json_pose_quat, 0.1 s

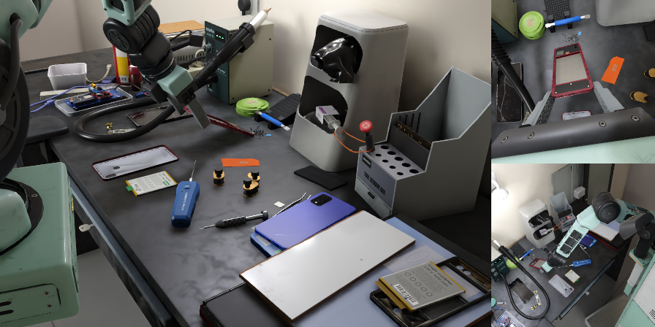R 536 436 78, 46 17 -87, 34 -94 0, 74. Camera 339 -527 493, 27 84 -47, 95 -31 0
{"arm": {"position": [0.536, 0.436, 0.078], "rotation": [0.045, -0.952, -0.166, -0.252], "gripper": 0.074}}

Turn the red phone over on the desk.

{"arm": {"position": [0.526, 0.433, 0.056], "rotation": [0.029, -0.971, -0.169, -0.168], "gripper": 0.071}}
